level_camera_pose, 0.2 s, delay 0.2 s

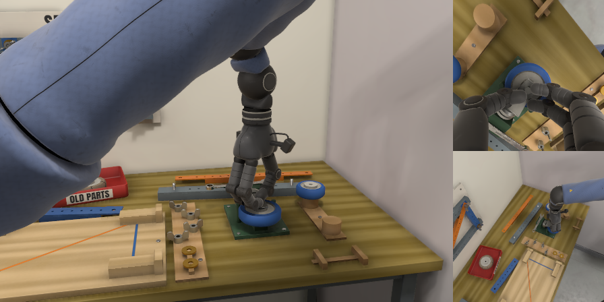R 58 367 787, 0 100 -1, -66 -1 -75, 2, tips 0 -14 158, 15 12 160, -15 8 159. Base. Camera 434, -1 30 95, 100 2 0
R515592447500600499434499425002t500500500i500500500m500500500 B500500500

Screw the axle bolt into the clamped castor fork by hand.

R516592447500600499400500496000t500503498i500497499
